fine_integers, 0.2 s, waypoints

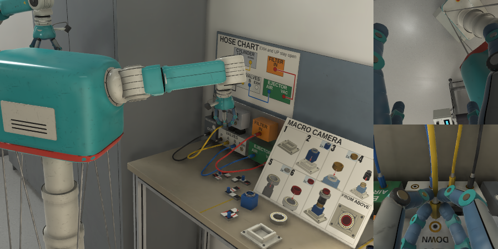R 495 -470 165, 10 -8 -99, 98 21 8, 13, tips 0 -12 123, 11 0 123, 0 15 123, -15 0 122. L 239 179 428, 0 0 -100, 0 -100 0, 126, tips 0 73 123, 73 0 123, 0 -73 123, -73 0 123. Camera -1181 -843 835, 88 28 -37, 32 -95 3
49462,-47024,16489,19048,23393,66,1303,0,-1187,12252,1098,0,12272,0,1456,12287,-1509,0,12249,23925,17862,42792,31369,16,56,12610,0,7273,12311,7280,0,12308,0,-7279,12308,-7281,0,12308

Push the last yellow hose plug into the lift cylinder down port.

50271,-47698,16548,19004,23549,76,0,0,-360,11826,-131,0,11643,0,128,11648,-291,0,11639,23919,17873,42789,31368,25,55,12610,0,7273,12311,7281,0,12307,0,-7279,12308,-7281,0,12308
